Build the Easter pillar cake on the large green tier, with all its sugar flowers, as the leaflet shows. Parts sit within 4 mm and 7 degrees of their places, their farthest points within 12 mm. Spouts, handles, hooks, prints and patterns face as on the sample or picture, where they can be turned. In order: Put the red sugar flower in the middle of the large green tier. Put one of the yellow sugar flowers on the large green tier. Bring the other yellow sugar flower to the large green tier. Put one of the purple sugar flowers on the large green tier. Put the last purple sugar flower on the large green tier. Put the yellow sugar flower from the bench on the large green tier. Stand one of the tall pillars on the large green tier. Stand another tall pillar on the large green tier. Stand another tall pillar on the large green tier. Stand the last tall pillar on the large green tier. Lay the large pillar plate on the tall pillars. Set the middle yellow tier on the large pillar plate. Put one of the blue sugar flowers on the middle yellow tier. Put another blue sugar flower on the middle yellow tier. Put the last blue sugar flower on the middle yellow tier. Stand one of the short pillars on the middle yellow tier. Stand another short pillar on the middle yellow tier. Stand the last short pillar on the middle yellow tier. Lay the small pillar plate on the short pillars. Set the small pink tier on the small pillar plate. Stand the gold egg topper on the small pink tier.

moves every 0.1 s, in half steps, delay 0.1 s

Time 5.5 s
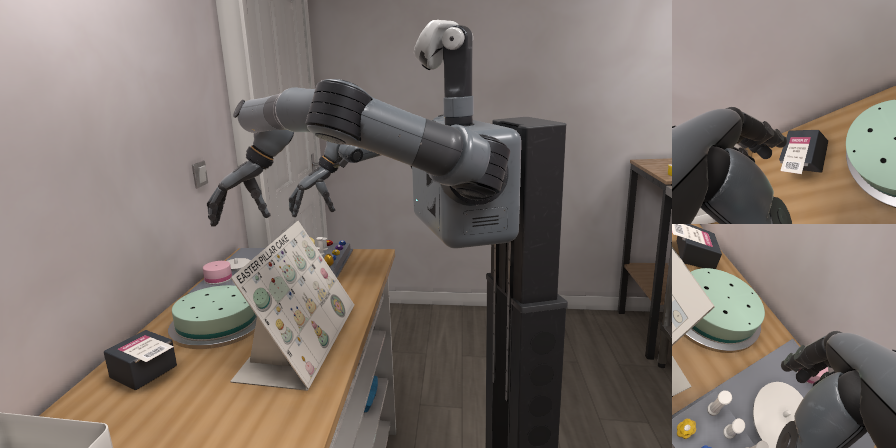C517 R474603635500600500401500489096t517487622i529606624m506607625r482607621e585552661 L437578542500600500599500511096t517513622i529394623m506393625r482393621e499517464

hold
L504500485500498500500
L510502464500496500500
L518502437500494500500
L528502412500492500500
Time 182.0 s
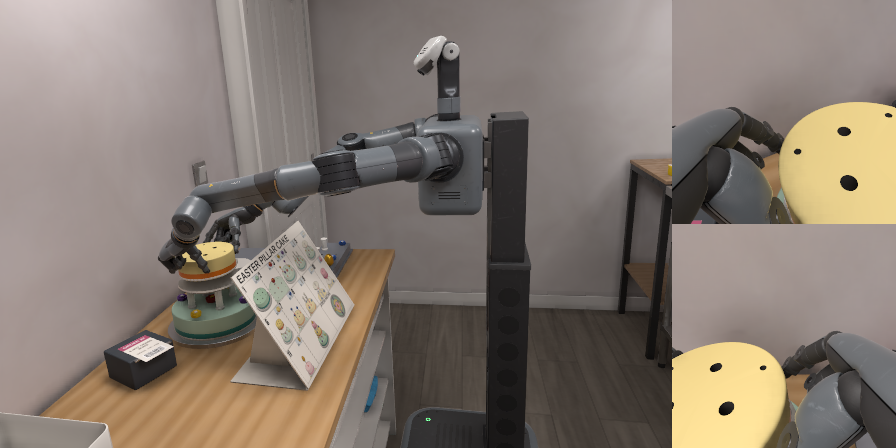C517 R407616599474577441412506546061t516493623i528596626m506543569r487541561e509564675 L394617563515589542596497473054t516501625i528405626m506455564r486457557e495554522

R504512498500500504500 L505508514502502504500
R506514498 L508512512
R504512496 L506512510
hold
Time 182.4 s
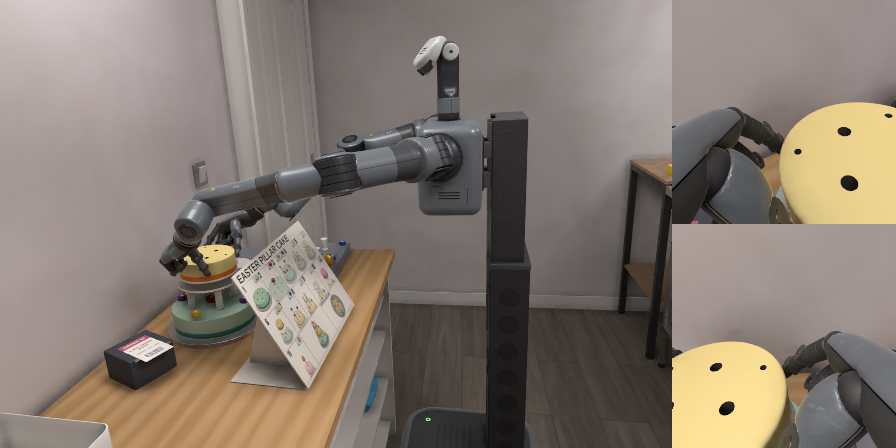C517 R407619600473577442412505547061t516493623i528597625m506543569r487541561e509566676 L394619564514589543596499473054t516501625i528405626m506455564r486457557e496554521

hold
R502498494 L504498508
hold
R502498494
R502504494 L504504510
R502512494 L504512510
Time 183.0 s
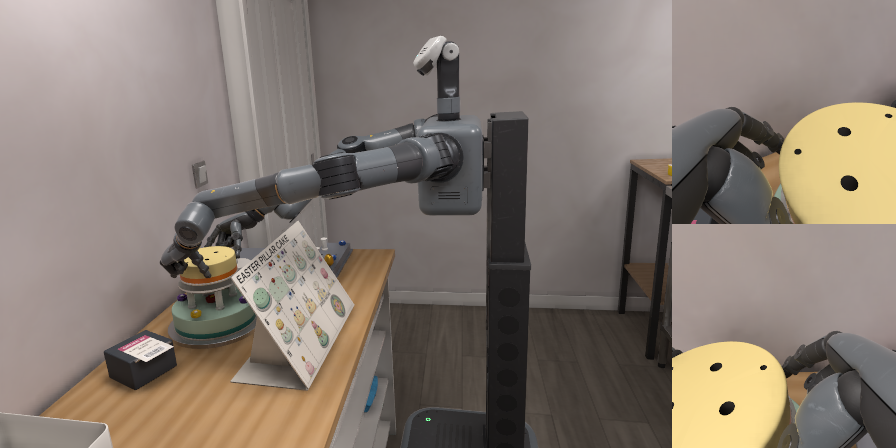C517 R407620599473577442412504547061t516493623i528597625m506543569r487541561e509567675 L394620564513589543596499473054t516501625i528405626m506455564r486457557e495555521

R502518494 L504518508t503491501
R502516494 L504518508
R502508494
L506504508
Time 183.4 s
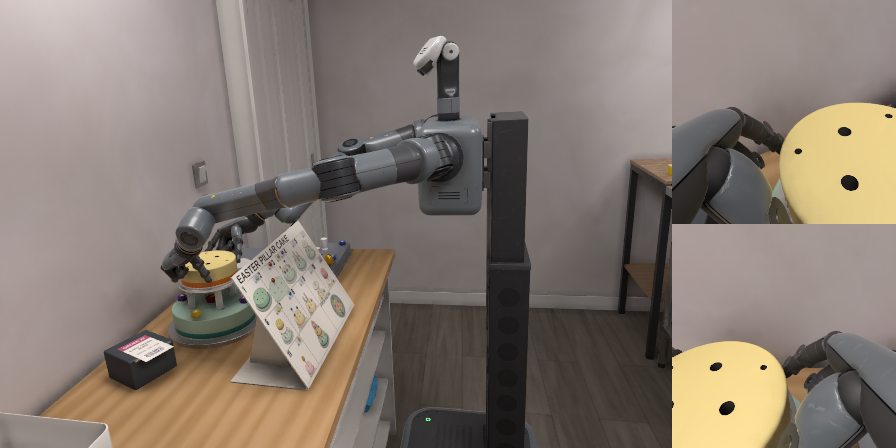C517 R407624600473577442412504547061t516493623i528597625m506543569r487541561e510569674 L394623564513589543596499473054t516501624i528406626m506455564r486457557e495557522

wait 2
R500502494t501503501i499497501 Lt501495501i499506501
Rt500501500i500499500 L502504506t500499500i500501500
R502502496t500499500i500501500 Lt500501500i500499500
R502502498t500499500i500502500 L502504502t500502500i500498500
R502500502t500498499i500502500 L500502500i500498500
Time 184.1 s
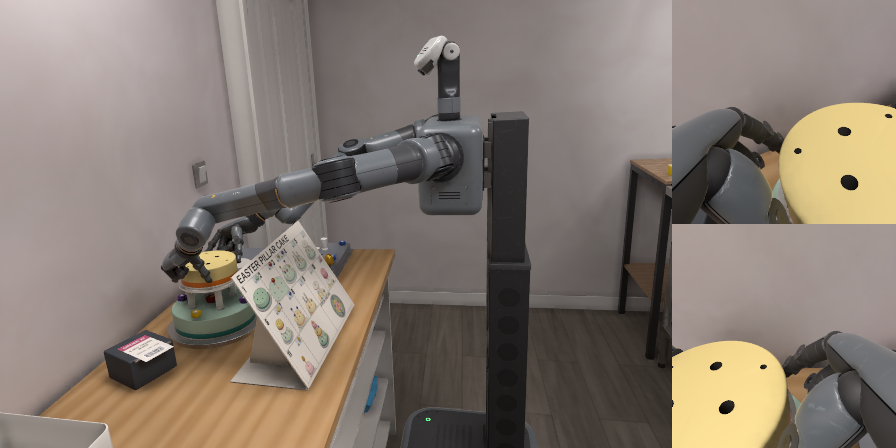C517 R407624600473576441412504547062t516492623i528598625m506543569r487541561e510569675 L394624564514589543596499472055t515501624i528404626m506455564r486457557e495557522

R504496504t500497499i500502500 L498496498t501502500i500498500
R504488506t501495499i501505499m500500502r500499502 L498486496t501507499i500494499m500501504r500501503
R504478508t501496499m500500504r500499504e499482516 L498480494t502508498i501494499m500500506r500501505
R502464506m500500504r500499504e499474516 L500486496t501508498i500495499m500500506r500501505
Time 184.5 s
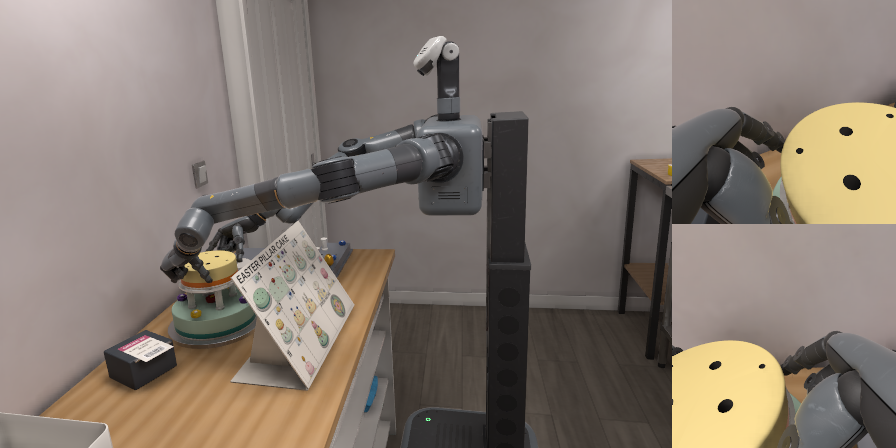C517 R408623600473576441412504546068t516489622i529602625m506543569r487541561e510569676 L394623564514589543596498472060t516504624i528400625m506455564r486457557e495557522

R504454506m500500504r500500503e497470518 L500494498m500500506r500501505
R513452521r500500502e500466538 Lm500500505r500501505e498492500
R524454539502498500500e506464558 Lm500501504r500501504
R532462557506494500500r500500501e515460573 Li500499500r500501503
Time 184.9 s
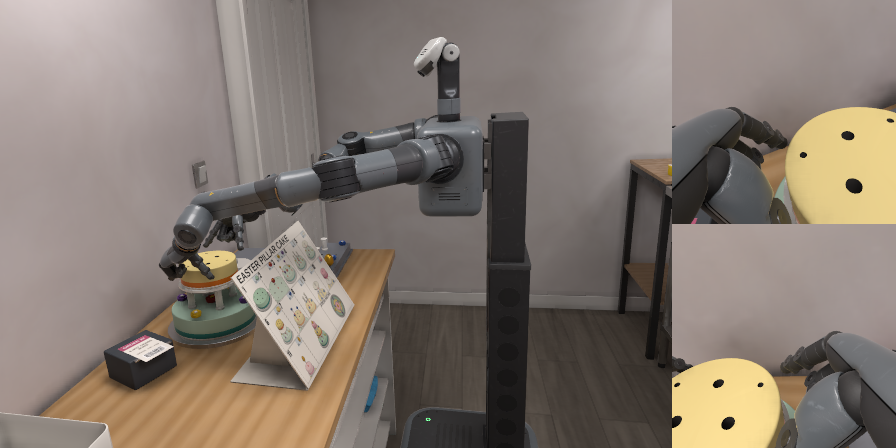C517 R409614602473576441412504547071t517486622i529604624m506543574r487540565e509563682 L394621563514589543596498472070t516512622i529396624m506456572r487459564e495556522

R541470570510490498500i500502499
R551470584512488499500 Lm500500501
R558468596512488498500
R562468603512488496500e554446594
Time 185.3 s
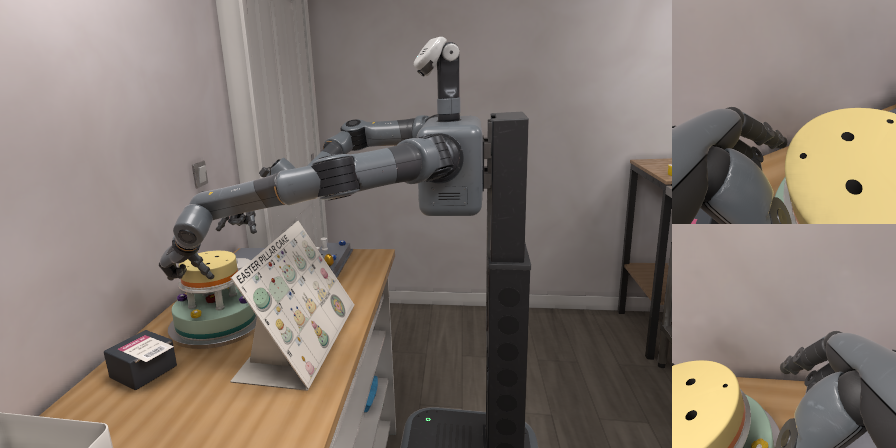C517 R418606617476580445409501541070t517486622i529602625m506543575r487540566e514554699 L393621563514589543596498472070t516512622i529395624m506457574r487460567e495556522

R564466605514488497500
R564464605514486497500
R564466605512486496500
R562466605512488496500e585454566
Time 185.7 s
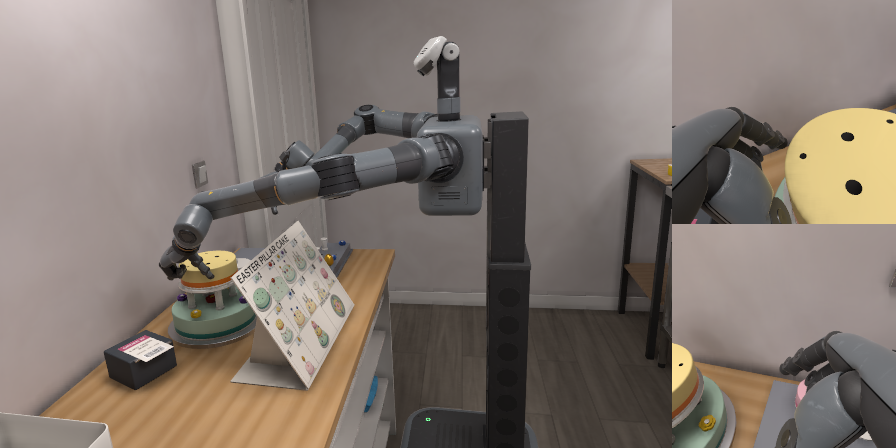C517 R432599640481585451406499533070t517486622i529602625m506543575r487540566e528544719 L394621563514589543596498472070t516512622i529396624m506456575r487460567e495556522

R564466605514488497500e592450556
R564466605514488497500e596456548
R564464603512486498500e600464540
R564464605512486498500
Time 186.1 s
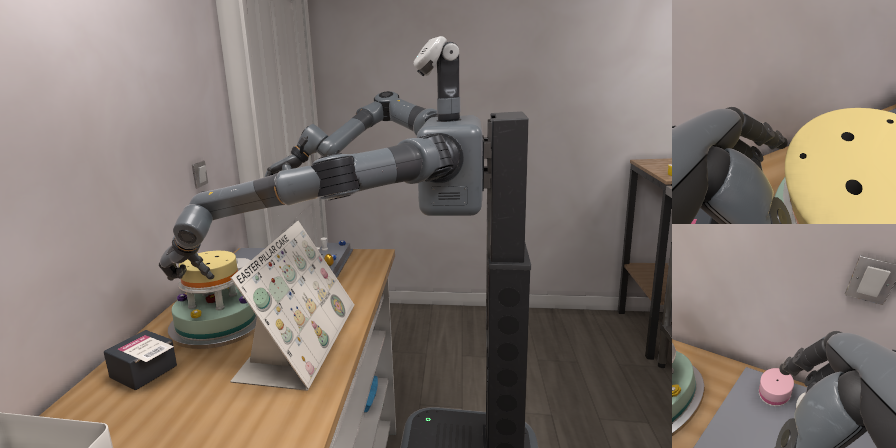C517 R446591663486590458403497525070t517487622i529602625m506543575r487540566e548535732 L393621563514589543596498472070t516512622i529396624m506456575r487460567e495556522

R562464605514488497500
R562466605514488497500
R564466605514488497500
R564464605514488497500
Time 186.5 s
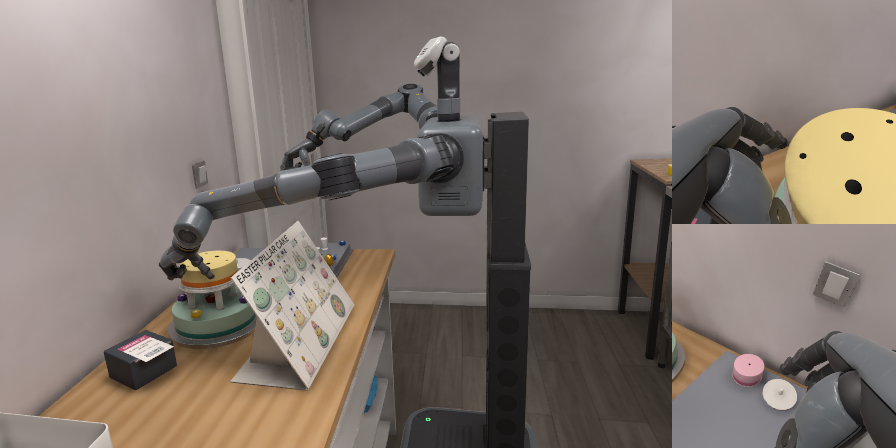C517 R460584686490594466401496516070t517487622i529602625m506543575r487540566e570531738 L394621563514589543596498472070t516512622i529396624m506456575r487460567e495556522

R564464605512488496500
R562466605512486496500
R562464607514486499500
R562464607514488499500
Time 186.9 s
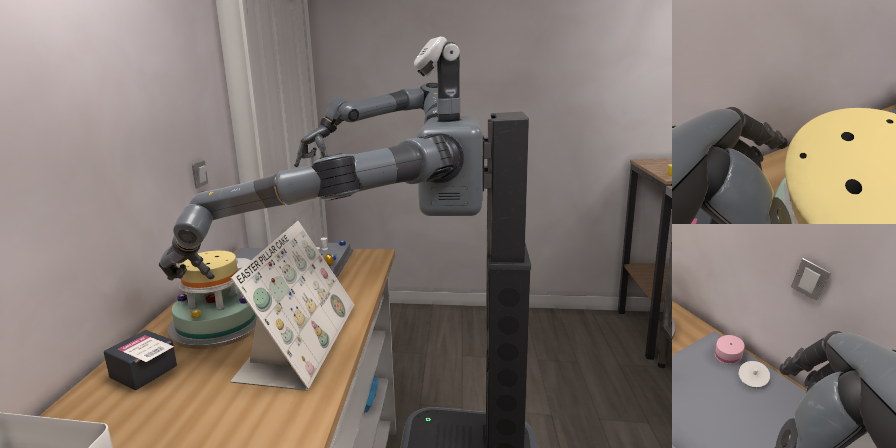C517 R474577708494596474400496507070t517487622i529602625m506543575r487540566e589532739 L394621563514589543596498472070t516512622i529396624m506456575r487460567e495556522

R562464605512488496500
R564462605512488496500
R564464607514488499500
R562464607514488499500
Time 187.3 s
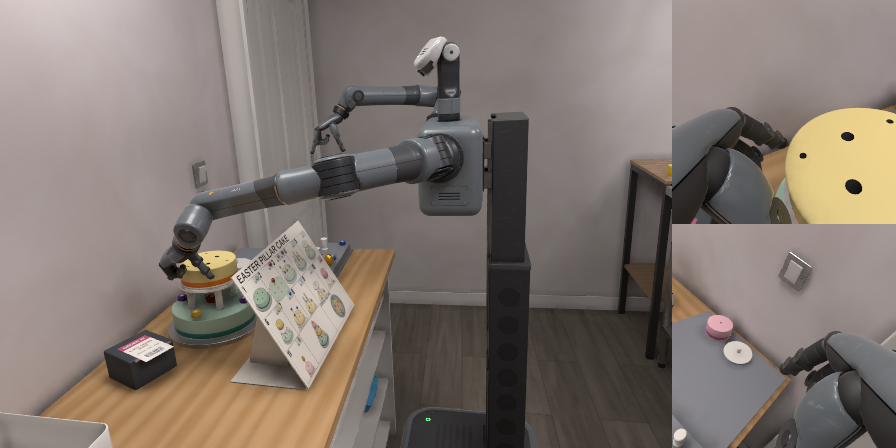C517 R488569731497599483400497497070t517487622i529602625m506543575r487540566e602533737 L394621563514589543596498472070t516512622i529396624m506456575r487460567e495556522

R562466605512488496500e518512497
R558466598512488496500
R554470590512490498500
R547476576512490498500
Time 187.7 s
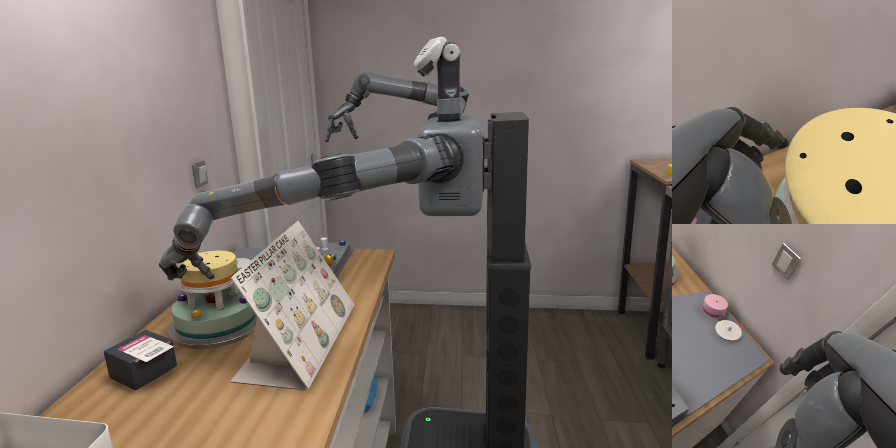C517 R501561754499600493401498488070t517487622i529602625m506543575r487540566e607536736 L394621563514589543596498472070t516512622i529396624m506456575r487460567e495556522

R538482560510492498500
R526496545506496498500
R519508533
R509510516
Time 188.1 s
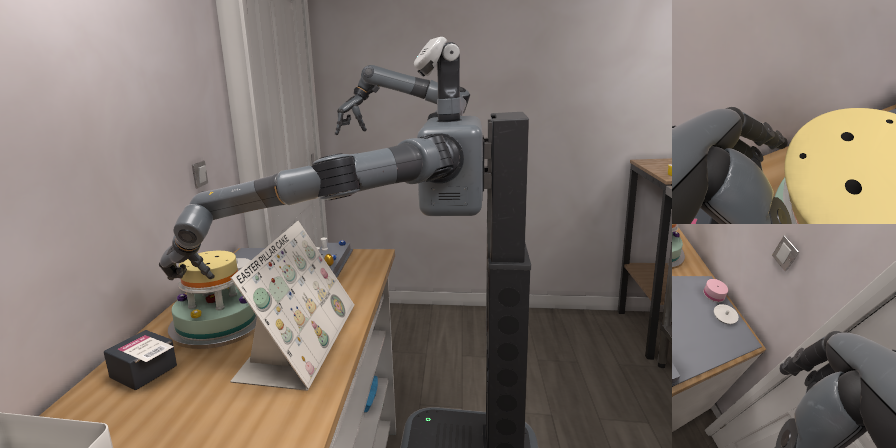C517 R510558768500600500402499482070t517487622i529602625m506543575r487540566e608536735 L394621563514589543596498472070t516512622i529396624m506456575r487460567e495556522

hold
hold
hold
hold
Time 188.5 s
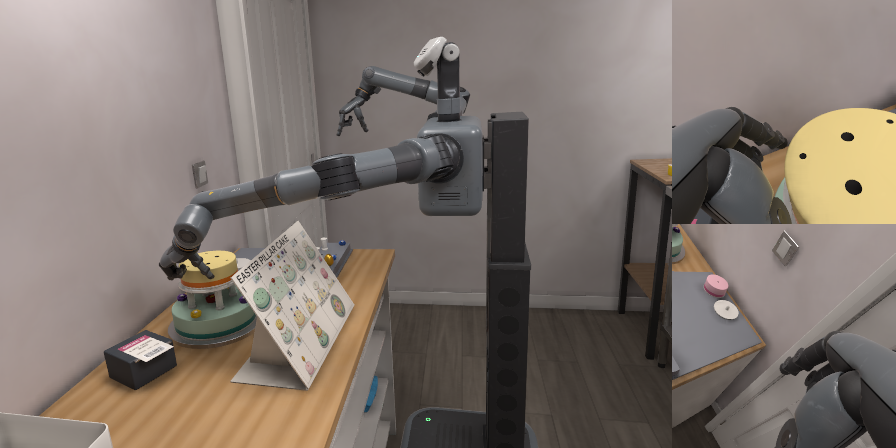C517 R511559770500600500402500482070t517487622i529602625m506543575r487540566e608536735 L394621563514589543596498472070t516512622i529396624m506456575r487460567e495556522

L500484500
L500466500
L500448500
L502440500
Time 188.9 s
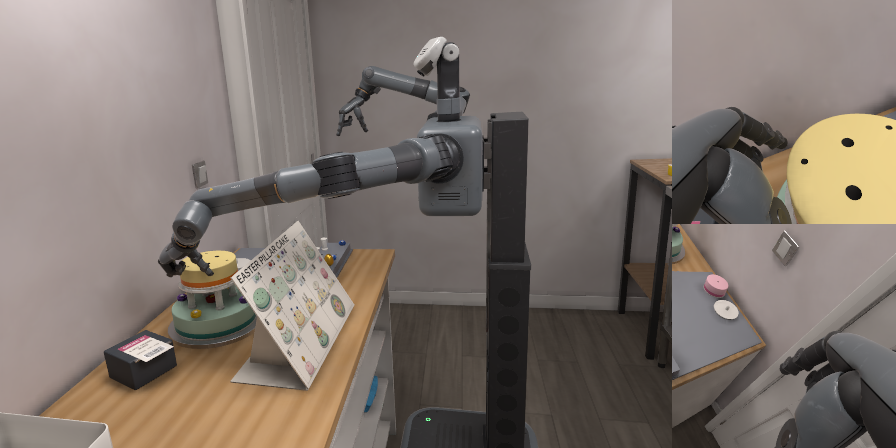C517 R511559770500600500402500482070t517487622i529602625m506543575r487540566e608536735 L393618563514589543596499472070t516512622i529396624m506456575r487460567e495554522

L500446500
L500462500
L500482500
hold
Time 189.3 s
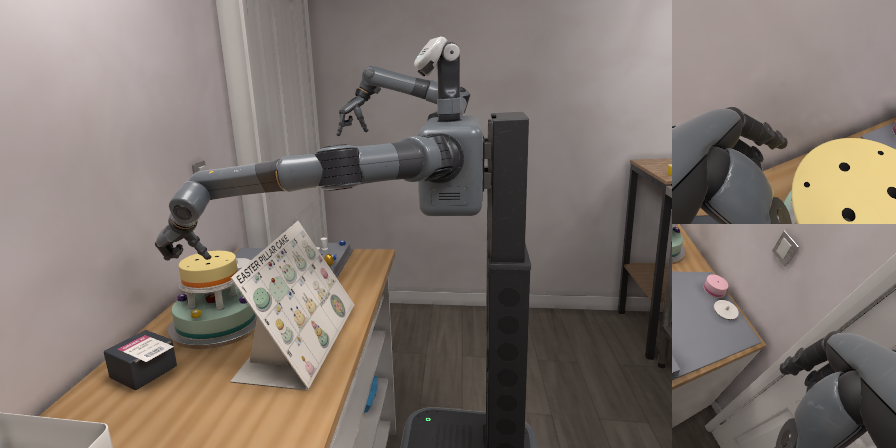C517 R511559770500600500402500483070t517487622i529602625m506543575r487540566e608536735 L394607563514589543596499472070t516512622i529396624m506456575r487460567e497550520

hold
hold
L504500510500500498500
L509502534498504494500
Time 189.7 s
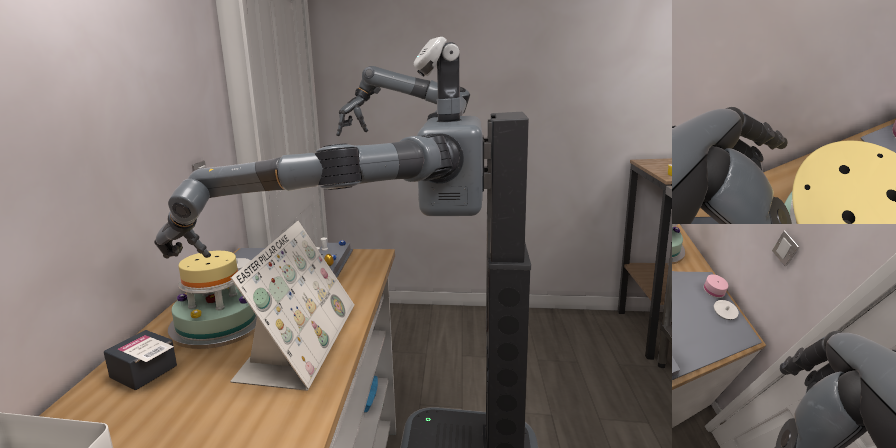C517 R511559770500600500402500483070t517487622i529602625m506543575r487540566e608536735 L394606563514589543596498472070t516512622i529396624m506456575r487460567e497550520

L517506571496508488500
R500500502 L528508605495510482500
L542506634491512478500
L558506655487512477500
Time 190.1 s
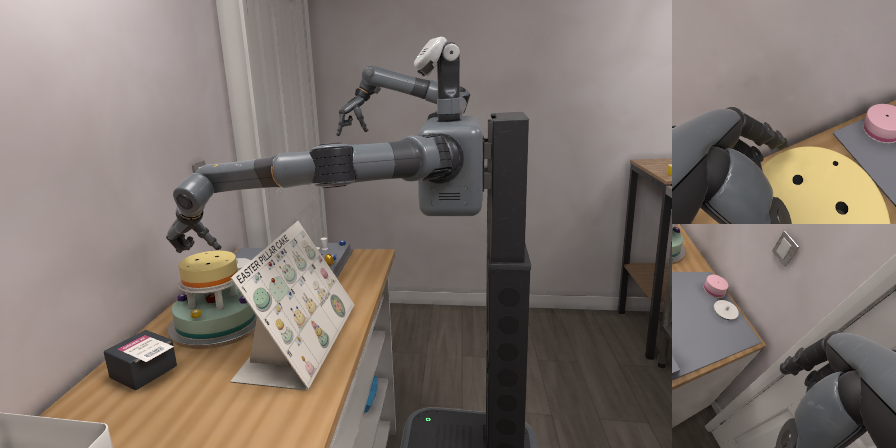C517 R511559770500600500402500483070t517487622i529602625m506543575r487540566e608536735 L399608581526588539593487466070t516512622i529396624m506456575r487460567e494550524

L575504669481512477500
R502500500 L593502676475512479500
L607500675469510485500
L617500667462506494500
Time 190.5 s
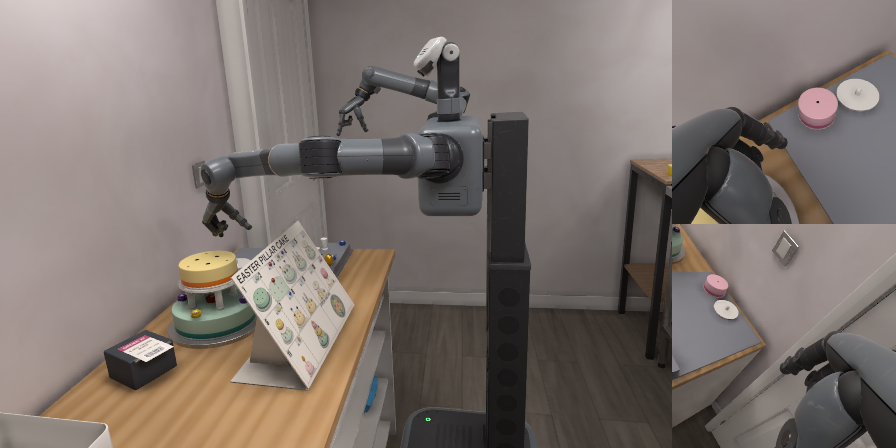C517 R511559770500600500402500483070t517487622i529602625m506543575r487540566e608536735 L417609617544587521586466462070t516512622i529396624m506456575r487460567e487547537

L626498653462502504500
L630498637463500517500
L631496619469498525500
L628496599475498531500
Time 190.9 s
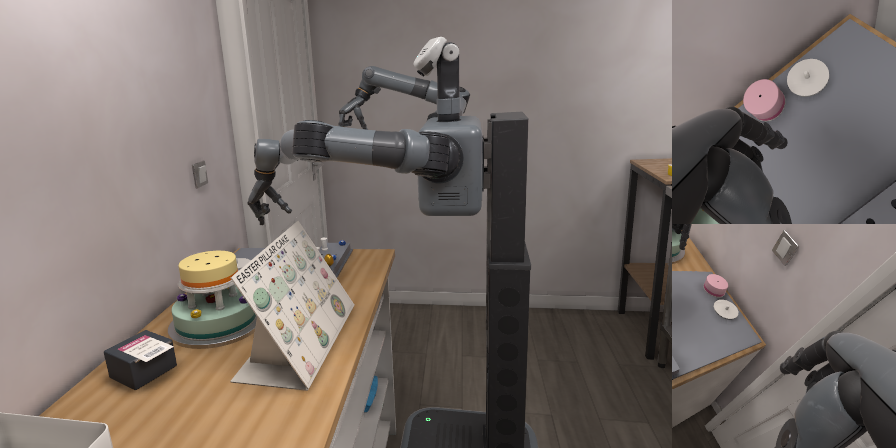C517 R511559770500600500402500483070t517487622i529603625m506543575r487540566e608536735 L445609649538592495588462471070t516512622i529396624m506456575r487460567e483540557

L621498583482498537500
L609500567490498540500e517464581
L598498552498500538500e521464571
L586498540503502532500e520476559
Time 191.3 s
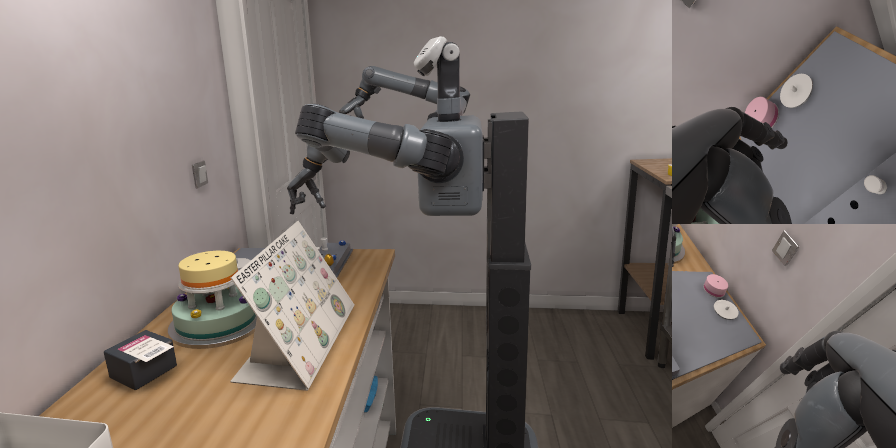C517 R511559770500600500402500483070t517487622i529603625m506543575r487540566e608536735 L469608665511598484596485476070t516512622i529396624m506456575r487460567e485533576

L573500529505502526500e518484549
L553500518505502520500e516486539
L538500512505502514500e511492524
L520500507504502508500e507494514
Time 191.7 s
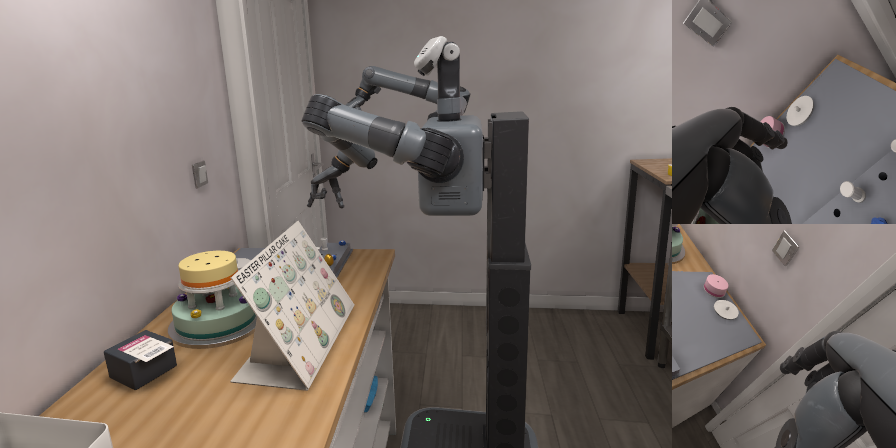C517 R511559770500600500402500483070t517487622i529603625m506543575r487540566e608536735 L483608671492599487596505474070t516512622i529396624m506456575r487460567e489528587

hold
hold
L500500498
hold
hold
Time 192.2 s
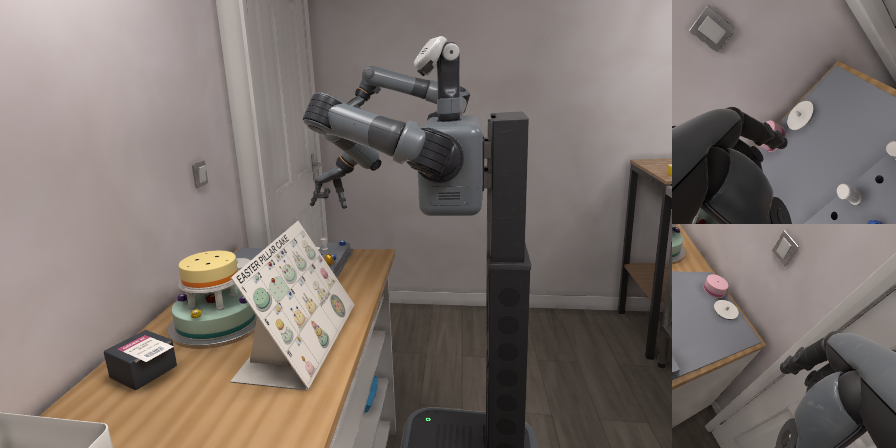C517 R511559770500600500402500482070t517487622i529603624m506543575r487540566e608536735 L485608671490599488596507473070t516512622i529396624m506456575r487460567e490527589

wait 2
L500500498
R500498500e498508502
Re496512502 L500498500e500504496
Re494516502 Le502508494
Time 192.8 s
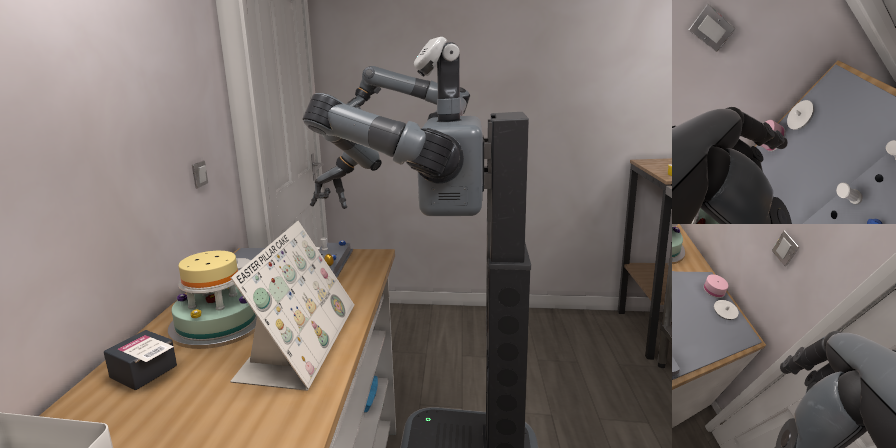C517 R511559770500600500402500483071t517487622i529603624m506543575r487540566e608536735 L485609671490599488596507473070t516512622i529396624m506456575r487460567e490527589

Re492520502 Le502512494
Re490524504 Le504514492
Re488526504 Le504516490
Re486530503 L500498498e504520490
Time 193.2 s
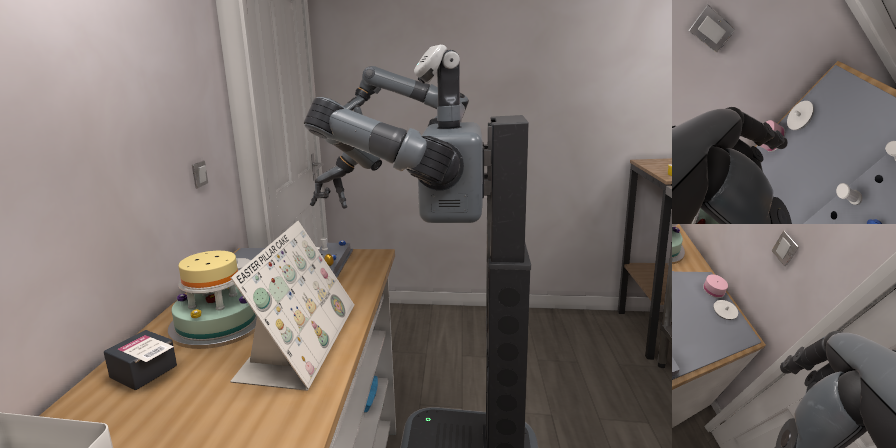C517 R511559770500600500402500483071t517487622i529604624m506543575r487540566e607540736 L485608671490599488596507473070t516512622i529396624m506456575r487460567e490530588

Re486530503 Le504520490
Re484530503 Le506520490
Re482532503 Le506524490
Re480532503 Le506526490
